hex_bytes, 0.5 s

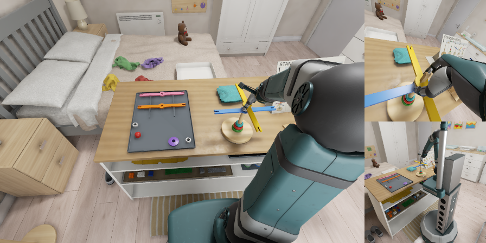R 303 525 545, -21 96 19, 64 -1 77, 22, tips 16 20 124, 15 70 125, 7 44 68. Base. Head -5 50. Camera 1520, 0 77 64, 100 0 0

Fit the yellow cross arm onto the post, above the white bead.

7DE7F7868800800800BAA80679480F7FE86C80C800800800800800800800800
